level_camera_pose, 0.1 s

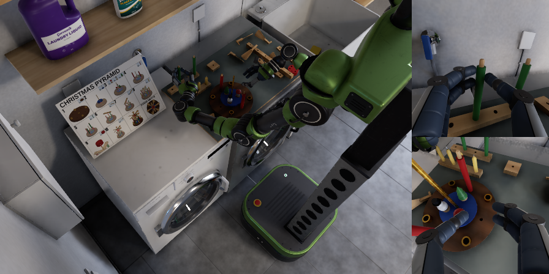R 209 1224 1053, -68 71 20, 29 0 96, 39, tips 0 -28 145, 12 27 147, -12 27 147. L -110 1218 1092, -39 0 92, 92 0 39, 12, tips 0 15 146, 12 -15 147, -12 -14 147. Base. Camera 2198, 1 86 51, 100 -1 0
R552806513432571520529500596039t500500500i500500500m500500500 L473804523461500592592500539012t500500500i500500500m500500500 B500500500

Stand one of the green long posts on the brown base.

L473804523461500592592500539000t500486494i500510496m500508496
